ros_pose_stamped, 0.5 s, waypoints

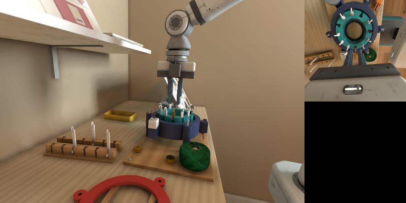R 482 -20 952, 1 0 -100, -99 -11 -1, 16. Base. Camera 362 482 1060, 36 -91 -22, -93 -37 3
pose: {position: {x: 0.4816, y: -0.0199, z: 0.9523}, orientation: {x: -0.745, y: 0.667, z: -0.003, w: 0.001}}
gripper: {position: 0.0156}
base: {forward: 0.0000, left: 0.0000, turn_left: 0.000}

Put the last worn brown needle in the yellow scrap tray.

pose: {position: {x: 0.4813, y: -0.0190, z: 0.9136}, orientation: {x: -0.748, y: 0.663, z: -0.003, w: -0.003}}
